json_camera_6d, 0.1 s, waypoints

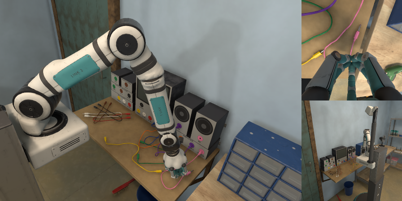R 132 337 920, 25 80 55, 17 53 -83, 6, tips 0 -12 144, 10 -4 143, 6 8 143, -7 9 143, -10 -3 143. Base. Camera 853, 7 -83 -55
{"arm": {"position": [0.132, 0.337, 0.920], "rotation": [0.953, -0.303, 0.005, 0.171, 0.525, -0.834], "gripper": 0.006, "thumb": [0.000, -0.012, 0.144], "index": [0.010, -0.004, 0.143], "middle": [0.006, 0.008, 0.143], "ring": [-0.007, 0.009, 0.143], "little": [-0.010, -0.003, 0.143]}, "base": [0.000, 0.000, 0.000]}

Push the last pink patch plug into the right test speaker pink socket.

{"arm": {"position": [0.136, 0.336, 0.922], "rotation": [0.939, -0.345, 0.014, 0.204, 0.524, -0.827], "gripper": 0.010, "thumb": [0.000, -0.014, 0.145], "index": [0.011, -0.004, 0.144], "middle": [0.007, 0.009, 0.144], "ring": [-0.008, 0.010, 0.144], "little": [-0.011, -0.003, 0.144]}, "base": [0.000, 0.000, 0.000]}
